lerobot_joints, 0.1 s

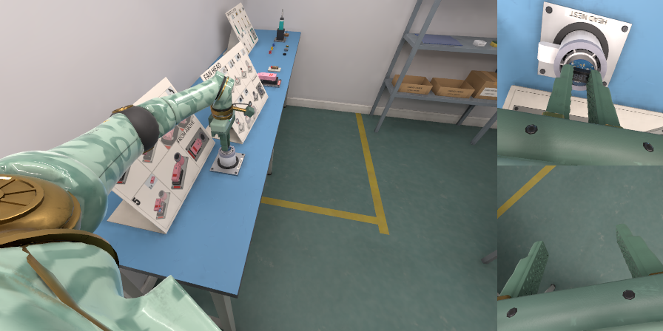R joints 118 34 -103 85 -119 86 26, 634 -194 341, 46 1 -89, 1 -100 0, 74. L joints 68 48 -55 49 -144 103 -100, 556 511 88, 1 0 -100, -89 -45 -1, 17. Torso joints 325. Base. Head 40 44. Camera 134 53 585, 55 46 -69, 64 -77 0
{"right_j1.pos": 118.2, "right_j2.pos": 34.1, "right_j3.pos": -103.2, "right_j4.pos": 84.6, "right_j5.pos": -118.7, "right_j6.pos": 85.7, "right_j7.pos": 26.2, "right_grip.pos": 67, "left_j1.pos": 67.8, "left_j2.pos": 48.5, "left_j3.pos": -55.0, "left_j4.pos": 48.5, "left_j5.pos": -143.9, "left_j6.pos": 102.9, "left_j7.pos": -100.4, "left_grip.pos": 15, "t1.pos": 325.3, "forward.pos": 0.0, "left.pos": 0.0, "turn_left.pos": 0.0, "pan.pos": 40.0, "tilt.pos": 44.0}

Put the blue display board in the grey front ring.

{"right_j1.pos": 118.2, "right_j2.pos": 34.1, "right_j3.pos": -103.2, "right_j4.pos": 84.6, "right_j5.pos": -118.7, "right_j6.pos": 85.7, "right_j7.pos": 26.2, "right_grip.pos": 67, "left_j1.pos": 67.1, "left_j2.pos": 47.6, "left_j3.pos": -54.7, "left_j4.pos": 47.0, "left_j5.pos": -143.5, "left_j6.pos": 101.3, "left_j7.pos": -100.4, "left_grip.pos": 0, "t1.pos": 325.3, "forward.pos": -0.1, "left.pos": 0.2, "turn_left.pos": 0.0, "pan.pos": 40.0, "tilt.pos": 44.0}
